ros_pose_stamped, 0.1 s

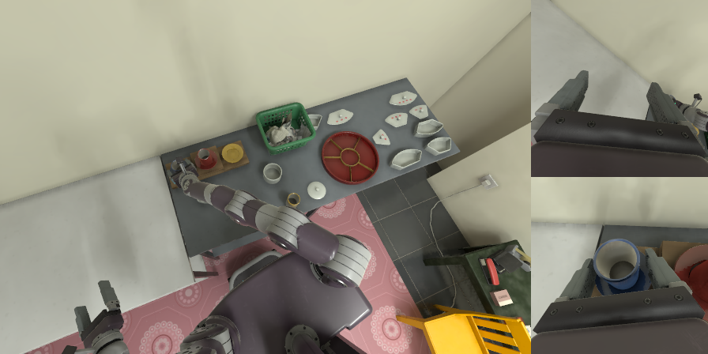R 700 77 64, 79 9 -60, 11 -99 0, 78. L 342 448 272, 95 13 -28, 22 -92 33, 94. Base. Camera 154 20 1092, 28 -22 -93, -53 -85 4
right_pose: {position: {x: 0.6997, y: 0.0767, z: 0.0636}, orientation: {x: -0.893, y: -0.051, z: -0.446, w: 0.027}}
right_gripper: {position: 0.0783}
left_pose: {position: {x: 0.3423, y: 0.4480, z: 0.2717}, orientation: {x: 0.775, y: 0.192, z: 0.598, w: 0.064}}
left_gripper: {position: 0.0940}
base: {forward: 0.0000, left: 0.0000, turn_left: 0.000}

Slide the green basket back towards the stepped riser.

right_pose: {position: {x: 0.6984, y: 0.0765, z: 0.0653}, orientation: {x: -0.893, y: -0.050, z: -0.446, w: 0.027}}
left_pose: {position: {x: 0.3420, y: 0.4480, z: 0.2718}, orientation: {x: 0.775, y: 0.192, z: 0.599, w: 0.064}}
base: {forward: 0.0000, left: 0.0001, turn_left: 0.000}
